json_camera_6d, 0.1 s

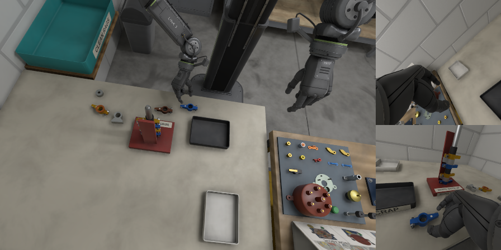R -8 -114 813, 25 69 68, -72 60 -34, 25, tips 12 13 104, 13 65 106, 6 37 62, -8 34 55, -18 33 50. L 254 -64 481, -11 39 91, 11 -91 40, 26, tips 12 -13 105, 13 -65 105, 5 -37 62, -9 -34 56, -18 -33 50. Base. Camera 748, 11 -39 -91
{"right": {"position": [-0.008, -0.114, 0.813], "rotation": [0.644, 0.409, -0.647, -0.724, 0.600, -0.341], "gripper": 0.025, "thumb": [0.012, 0.013, 0.104], "index": [0.013, 0.065, 0.106], "middle": [0.006, 0.037, 0.062], "ring": [-0.008, 0.034, 0.055], "little": [-0.018, 0.033, 0.050]}, "left": {"position": [0.254, -0.064, 0.481], "rotation": [-0.988, -0.143, -0.054, 0.109, -0.909, 0.401], "gripper": 0.026, "thumb": [0.012, -0.013, 0.105], "index": [0.013, -0.065, 0.105], "middle": [0.005, -0.037, 0.062], "ring": [-0.009, -0.034, 0.056], "little": [-0.018, -0.033, 0.050]}, "base": [0.000, 0.000, 0.000]}

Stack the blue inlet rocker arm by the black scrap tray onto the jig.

{"right": {"position": [0.005, -0.096, 0.818], "rotation": [0.632, 0.418, -0.652, -0.735, 0.588, -0.336], "gripper": 0.025, "thumb": [0.012, 0.013, 0.104], "index": [0.013, 0.065, 0.105], "middle": [0.006, 0.037, 0.062], "ring": [-0.008, 0.034, 0.055], "little": [-0.017, 0.033, 0.049]}, "left": {"position": [0.254, -0.064, 0.481], "rotation": [-0.988, -0.143, -0.055, 0.109, -0.910, 0.400], "gripper": 0.026, "thumb": [0.012, -0.013, 0.105], "index": [0.013, -0.065, 0.105], "middle": [0.005, -0.037, 0.062], "ring": [-0.009, -0.034, 0.055], "little": [-0.018, -0.033, 0.050]}, "base": [0.000, 0.000, 0.000]}
